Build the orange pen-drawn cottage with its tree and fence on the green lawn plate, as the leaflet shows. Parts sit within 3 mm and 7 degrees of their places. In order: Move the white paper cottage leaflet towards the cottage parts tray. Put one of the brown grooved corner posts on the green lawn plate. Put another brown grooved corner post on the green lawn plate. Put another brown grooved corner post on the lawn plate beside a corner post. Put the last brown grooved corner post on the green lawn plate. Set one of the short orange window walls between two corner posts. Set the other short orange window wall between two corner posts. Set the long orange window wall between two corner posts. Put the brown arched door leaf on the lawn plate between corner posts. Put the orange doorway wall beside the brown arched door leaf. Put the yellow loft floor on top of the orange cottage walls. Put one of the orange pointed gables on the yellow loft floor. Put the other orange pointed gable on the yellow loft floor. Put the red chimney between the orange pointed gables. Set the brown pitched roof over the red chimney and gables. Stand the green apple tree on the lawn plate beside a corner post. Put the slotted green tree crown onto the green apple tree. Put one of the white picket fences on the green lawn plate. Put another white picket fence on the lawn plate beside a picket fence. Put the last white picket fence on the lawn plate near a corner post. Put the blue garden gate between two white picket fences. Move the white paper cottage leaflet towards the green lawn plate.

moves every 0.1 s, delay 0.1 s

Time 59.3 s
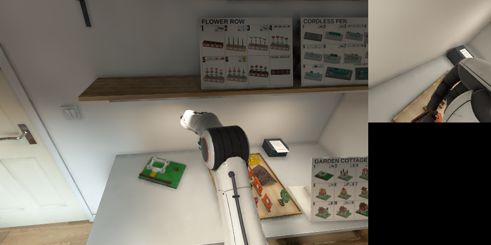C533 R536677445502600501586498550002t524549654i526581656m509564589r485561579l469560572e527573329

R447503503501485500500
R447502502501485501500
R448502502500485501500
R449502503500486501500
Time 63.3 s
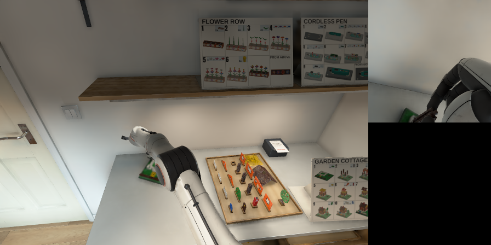C533 R455693450501600504534496594002t524549654i526581656m509564589r485561579l469560572e498593332

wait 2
Rt501503499i501497499
Rt500500501i500499500
Rt500499500i500501500
Rt500498500i500502500
Rt500498499i500502499
Rt500497500i499503500
Rt500493500i499508500m500499506r500498505l501497503
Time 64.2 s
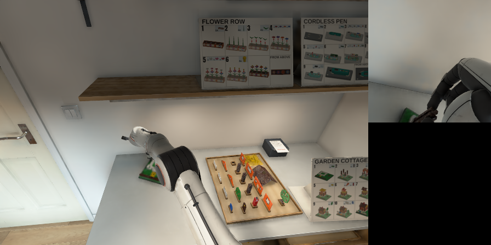C533 R456694450501600503534497594006t524546654i526584656m509564589r485561579l469560572e498593332

Rt500495500m500499508l500498504
Rt500497500m500500508r500498510l501497508
Rm500500508r500498507l500499505
Rm500499507r500500505
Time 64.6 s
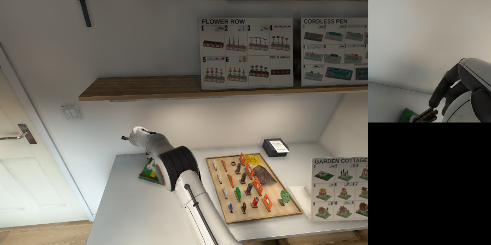C533 R456694450501600503534496594015t524541654i525591656m509563599r486558589l469556580e498593332

Rm500499506r500500503l501500502
R501496499r500500503l501500502
R501492499l501500502
R501486499r500499502l500500502
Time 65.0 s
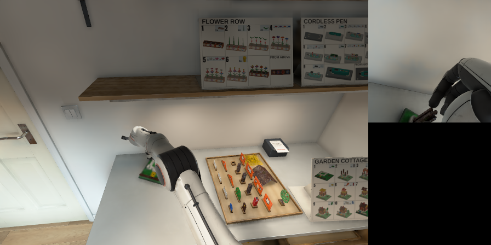C533 R456693450501600503534496594014t524541654i525592656m509562605r486558592l469556582e498593332

R501479499
R505476499500501500500l501500502
R513480497499503500500l501499501
R523487495499507500500
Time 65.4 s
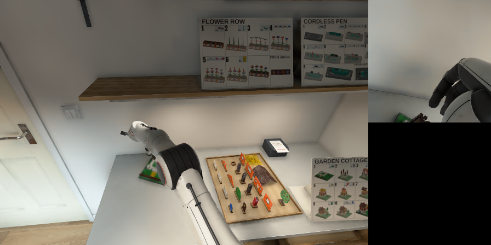C533 R457685450501600503535496594014t524541654i525592656m509562605r486557594l470556584e499589330

R533493493500511501500
R540497491500514501500
R543499491499517500500
R542500491499518499500
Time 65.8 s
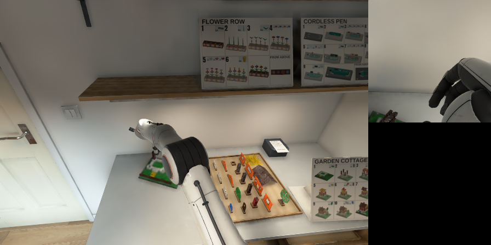C533 R471682447500600503551497586014t524541654i525592656m509562605r486557594l470555584e504582328

R541500491499518500500
R540500492499518500500
R537499492499518499500
R538500492499519499500
